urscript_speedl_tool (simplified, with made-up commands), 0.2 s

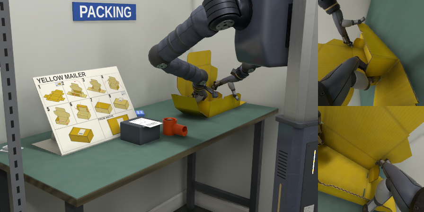R 352 425 1991, -10 99 10, -70 -14 70, 96, tips 15 -36 106, 21 130 107, 4 134 105, -13 131 104, -31 125 83. L 176 446 1844, -44 84 32, -60 -1 -80, 0, tips 15 -41 123, 23 -53 126, 7 -52 124, -10 -43 56, -22 -42 51. Base. Camera 486, 0 23 97, 100 0 0

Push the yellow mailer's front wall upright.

right: speedl(in_tool([0.000, 0.000, 0.000, 0.00, 0.00, 0.00]), a=5)
right: rq_move(0)
right: set_thumb([0.000, 0.000, 0.000])
right: set_index([0.000, 0.000, 0.000])
right: set_middle([0.000, -0.007, 0.005])
right: set_ring([0.000, 0.000, 0.000])
right: set_little([0.000, 0.000, 0.000])
left: speedl(in_tool([0.000, 0.000, -0.007, 0.00, 0.00, 0.00]), a=5)
left: rq_move(255)
left: set_thumb([-0.011, 0.042, 0.041])
left: set_index([0.006, -0.028, 0.018])
left: set_middle([0.003, -0.021, 0.016])
left: set_ring([0.000, 0.000, 0.000])
left: set_little([0.000, 0.000, 0.000])
set_base([0.000, 0.000, 0.00])
